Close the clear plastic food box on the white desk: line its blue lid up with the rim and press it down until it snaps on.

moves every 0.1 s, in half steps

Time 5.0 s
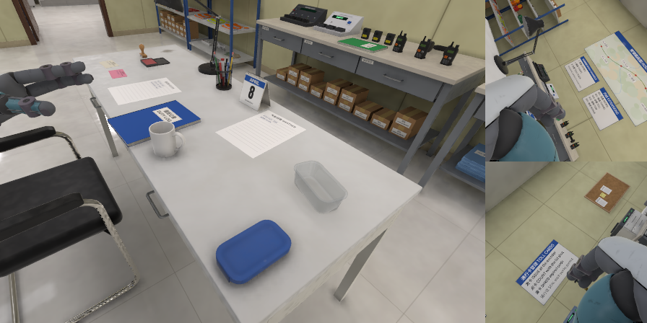C539 R583532264537487592589475461119t521486652i530630654m506630655e538647169 L426547359598485510511504401119t521514652i530370654m506370654e360659276

hold
L510502507499498504500
R500500500 L528504517499494510500
L554508531496490518500
L575514544493484524500
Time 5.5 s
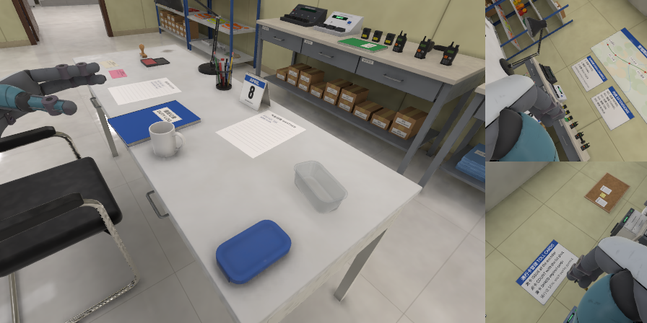C539 R583532264537487592589475461119t521486652i530630654m506630655e538647169 L433548364599494515515503401119t521514652i530370654m506370654e359657281

L587518548491482528500
L593520548491480531500
L596522546491480534500
L600526541491480534500
L602532534491480534500
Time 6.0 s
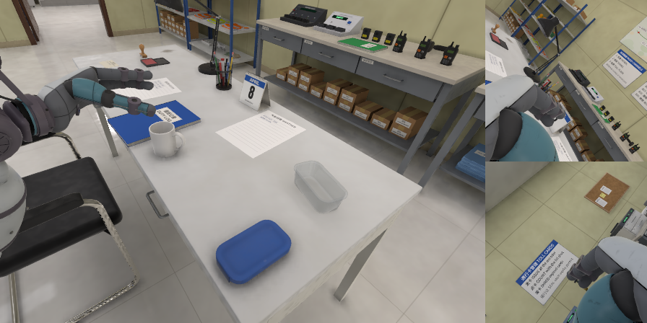C539 R583532264537487592589475461119t521486652i530630654m506630655e538647169 L457556376593522530530502405119t521514652i530370654m506370654e360645304

L603538524491480534500
L602542515491480534500
L602548503490480532500
L596554489490482532500
L591560475491482534500
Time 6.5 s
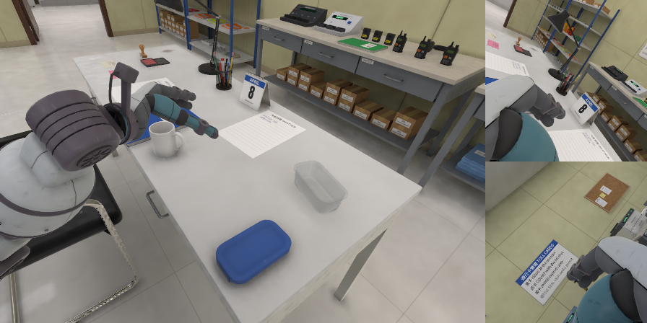C539 R583532264537487592589475461119t521486652i530630654m506630655e538647170 L482569377576549542545507411119t521514652i530370654m506370654e370628328

L581564459491484531500
L572568445493488524500
L561572434494494514500
L550574425e548536480
L539572417e531540472
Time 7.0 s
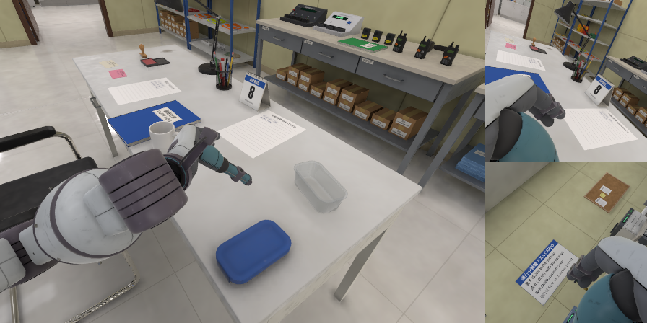C539 R583532264537487592589475461119t521486652i530630654m506630655e538647170 L497587362564561546551511415119t521514652i530370654m506370654e388628332

L530570411499502501500e524542468
L524568408e520542463
L517566407e521548456
L512560412e524564436
L507552422e526574421
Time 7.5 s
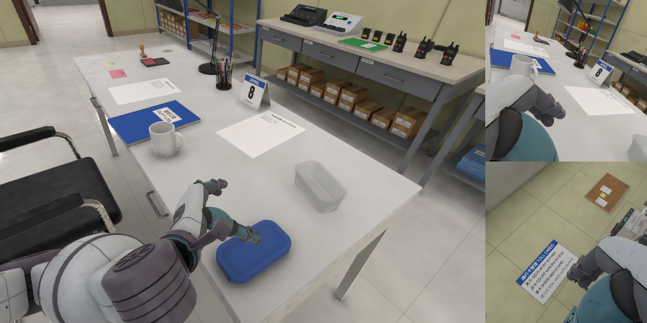C539 R583532264537487592589475461119t521486652i530630654m506630655e538647169 L501603339564561546551511414119t521514652i530370654m506370654e394641322

L506540438e520562427
L502530453e513544445
L500520472e507524468
Le503510486
hold
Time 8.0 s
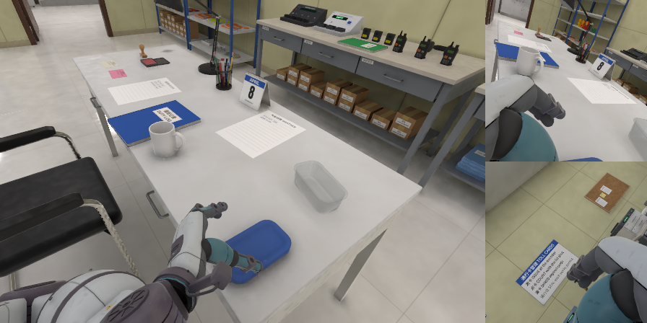C539 R583532264537487592589475461119t521486652i530630654m506630655e538647170 L502609330564561546551511414119t521514652i530370654m506370654e396651310

hold
L501502501
L513510507e507514479
L525522514e513530453
L537542520e513546428
L538558521e506550412
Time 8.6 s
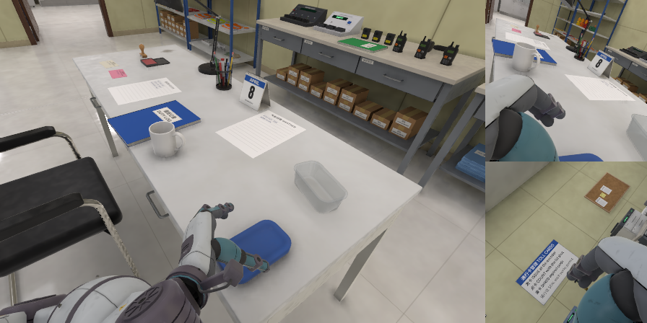C539 R583532264537487592589475461119t521486652i530630654m506630655e538647169 L506613333564562545550510414119t521514652i530370654m506370654e398656302

L528564517e498546415
L517556511e486530441
L507542504
L503528503
L500516500
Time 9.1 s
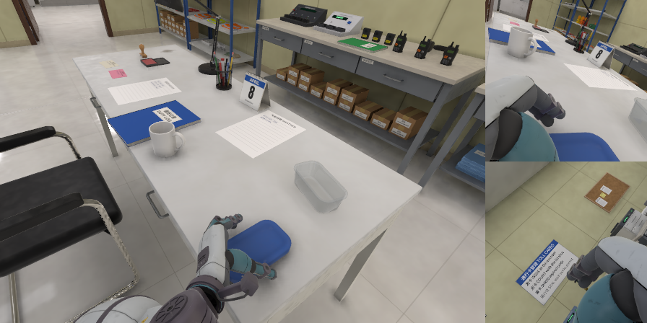C539 R583532264537487592589475461119t521486652i530630654m506630655e538647169 L511625335564562545550511414119t521514652i530370654m506370654e396663289

hold
hold
hold
Lt501498500m500513501
Lt503488503m499513501
Lt503485503m499513501
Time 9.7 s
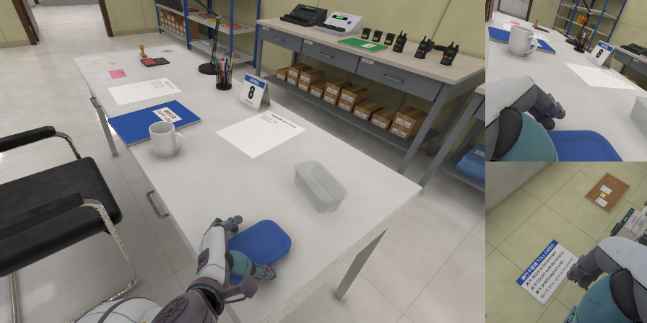C539 R583532264537487592589475461119t521486652i530630654m506630655e538647169 L511626335565561545550511414114t523510653i530370654m506380655e396663288

Lt503482503m500513500
Lt502486501m500513499
Lt502486500m501513499
Lt501484500
Lt500479500m501512499
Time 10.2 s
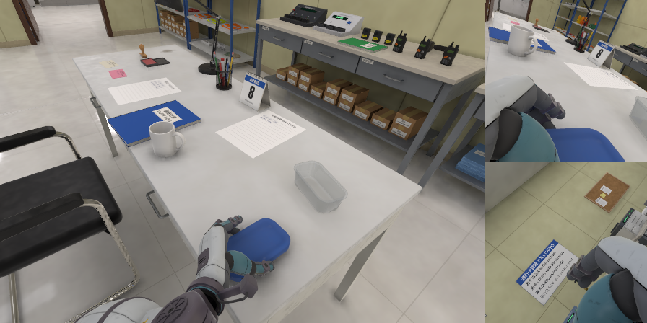C539 R583532264537487592589475461119t521486652i530630654m506630655e538647169 L511626335565561545550511414098t527497655i530370654m505386655e396663288

Lt499474499
Lt498474499
Lt497474498
hold
hold
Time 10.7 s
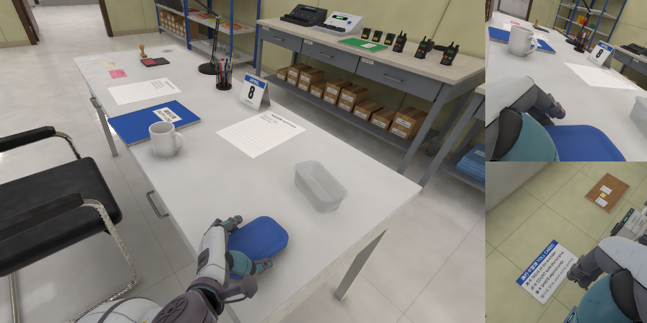C539 R583532264537487592589475461119t521486652i530630654m506630655e538647169 L511626335565561545550511414094t528490654i530370654m504380655e396663288

L508482509
L515464518500502500500
L520456528499514499500e515482538
L518462533499526499500e484476547
L517466537497534497500e464470552
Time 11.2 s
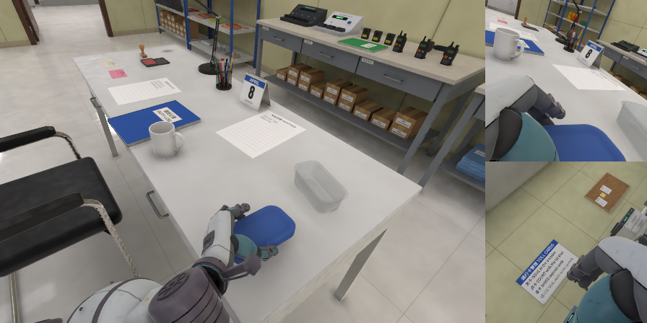C539 R583532264537487592589475461119t521486652i530630654m506630655e538647169 L514619340568561539543510410094t528489654i530370654m504379655e398660295

L520468537497538497500e456468552
L522472540499540496500e452464554
L524474541499540496500e452462554
L524476541499540496500e452458554
L525476543497542494500
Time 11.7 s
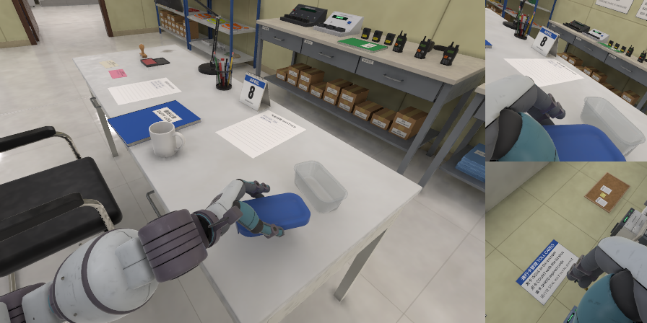C539 R583532264537487592589475461119t521486652i530630654m506630655e538647169 L521612348579560513511507401094t528489654i530370654m504379655e388651308

L528480543497542494500
L527482544496540496500
L528484545497540497500
L528484545499540496500e470438561
L531486545497540494500
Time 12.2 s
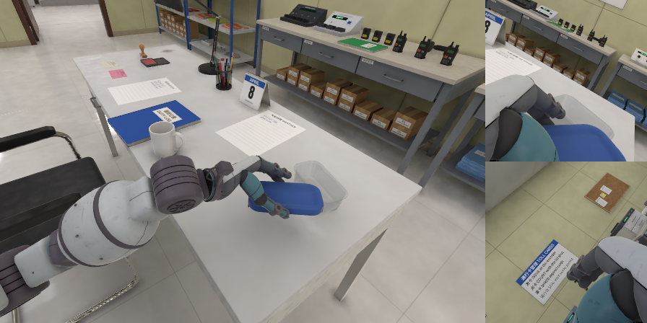C539 R583532264537487592589475461119t521486652i530630654m506630655e538647169 L528608358579558484477505403094t528489654i530370654m504379655e380637323

L531486545497540494500
L531488545496540496500
L530490547496540496500
L531492548496540496500
L531492548497540494500
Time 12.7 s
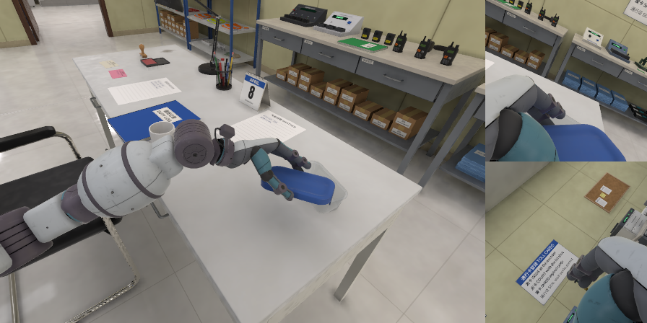C539 R583532264537487592589475461119t521486652i530630654m506630655e538647170 L536605368571555455445503417094t528489654i530370654m504379655e382622336

L534494548497540494500
L534496548497538494500
L535498547497538497500
L534498545497538497500
L535498544499538496500
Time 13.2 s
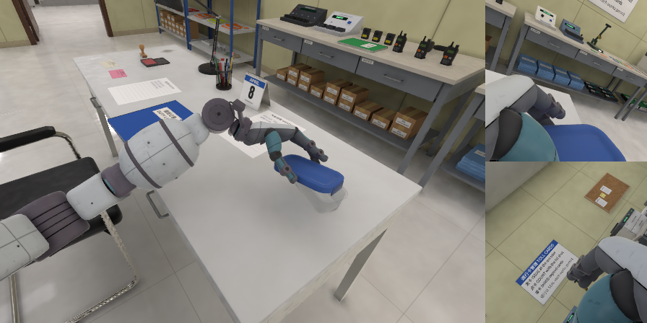C539 R583532264537487592589475461119t521486652i530630654m506630655e538647170 L543604379553551432420503440094t528489654i530370654m504379655e403617342

L535502544499538496500
L537504543499538496500
L537506543497538497500
L534506537499534499500
L530506533500528497500
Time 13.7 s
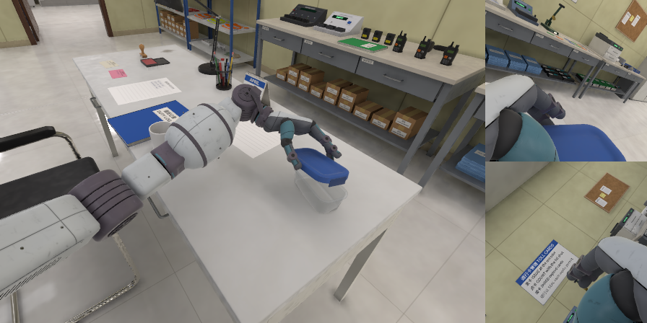C539 R583532264537487592589475461119t521486652i530630654m506630655e538647170 L551604389529548417405505469094t528489654i530370654m504379655e436601345

L524510530501516499500
L523514528501506501500
L513512518
L507504507501500501500
hold
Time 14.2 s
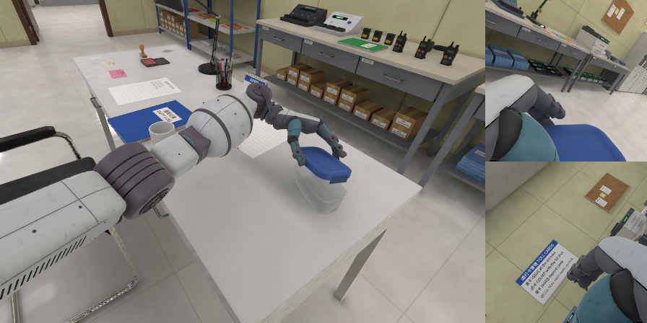C539 R583532264537487592589475461119t521486652i530630654m506630655e538647170 L555606393523548415403506477094t528489654i530370654m504379655e452586345

hold
hold
hold
hold
L499502501
hold
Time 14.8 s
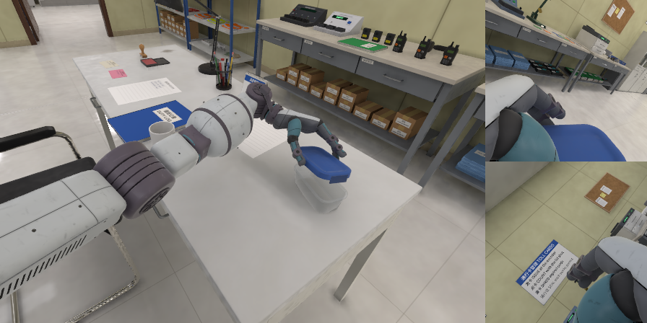C539 R583532264537487592589475461119t521486652i530630654m506630655e538647170 L555607394523548415403506477094t528489654i530370654m504379655e452585345

hold
hold
L497514494503494500500
L494528486504488501500
L496532476504490501500
L504520470
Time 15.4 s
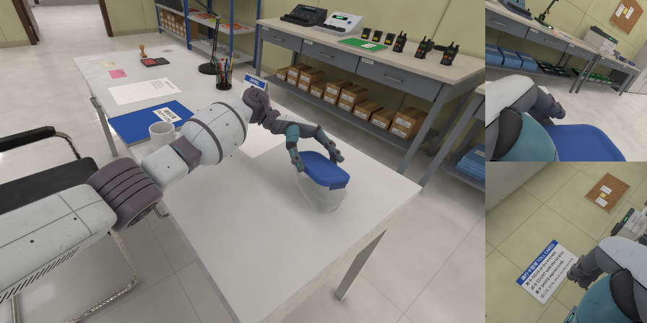C539 R583532264537487592589475461119t521486652i530630654m506630655e538647169 L555611391527550418404506472094t528489654i530370654m504379655e444597344

L510510473
L509506480
L504506487506500503500
L503508492514500506500e482502504
L503510492518500507500
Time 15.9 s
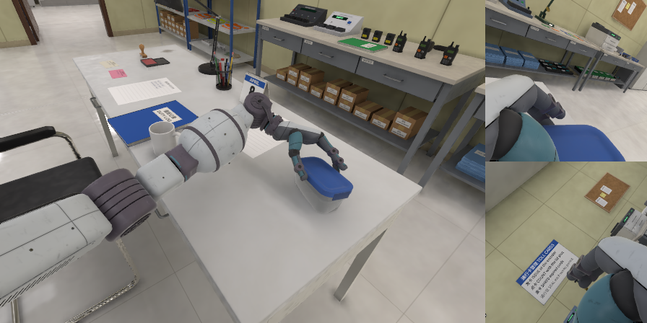C539 R583532264537487592589475461119t521486652i530630654m506630655e538647170 L557613387526555420404505472094t528489654i530370654m504379655e440601344

L501510493520500509500
L494508494514500506500
L489504497
L489504497503500494500
L492506497504500487500
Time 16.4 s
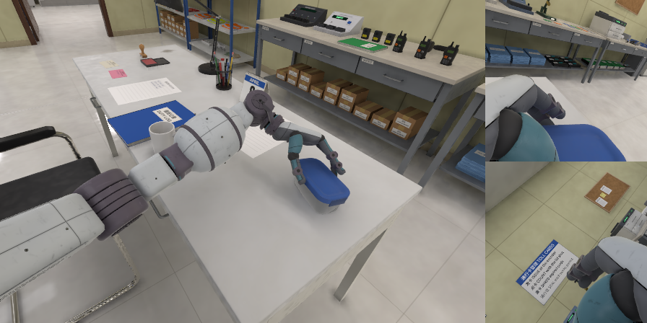C539 R583532264537487592589475461119t521486652i530630654m506630655e538647169 L555615386525563426404506472094t528489654i530370654m504379655e435603344

L494512497506500483500
L496516499506500483500
hold
hold
L501506499500500500500
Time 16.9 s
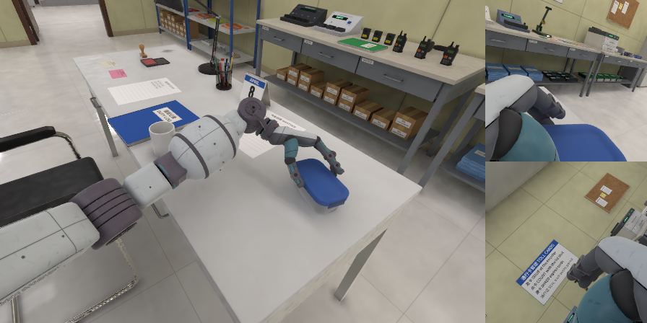C539 R583532264537487592589475461119t521486652i530630654m506630655e538647170 L555617386531563429405516473093t529488654i530370654m505379655e432608343

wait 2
Lt498490500m501510500
Lt499500500m500501500
Lt500501500m500499500
hold
Lt499501500
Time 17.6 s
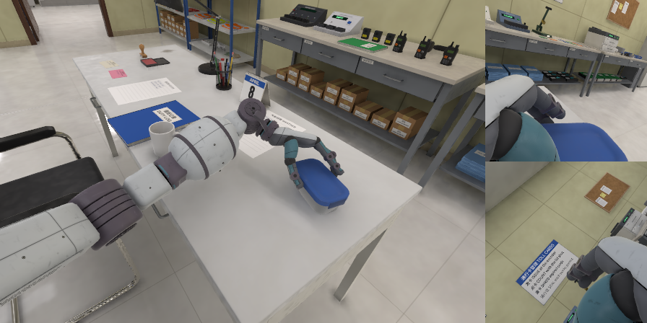C539 R583532264537487592589475461119t521486652i530630654m506630655e538647170 L555618385531563429405517473096t530490654i530370654m505377655e432608343

Lm500499500
Lt499505500m500495500
Lt495514499m501492500
Lt494516499m501494500
Lt494513499m501498500
Lm500501500
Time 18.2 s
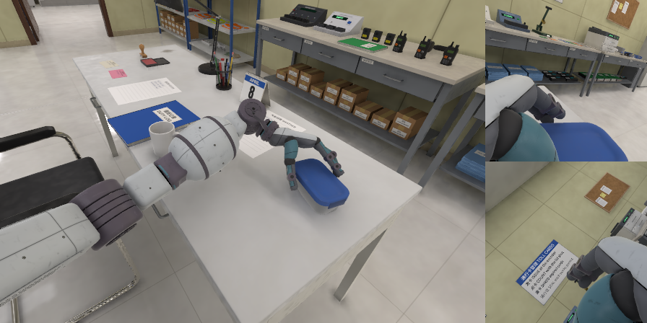C539 R583532264537487592589475461119t521486652i530630654m506630655e538647170 L555618385531563429405517473117t524507653i530370654m505370655e432608343

Lm500502500
L501494501m500503500
L506482503t499500500m500503500
L504464501499500501500m500503500
L497448497500498506500
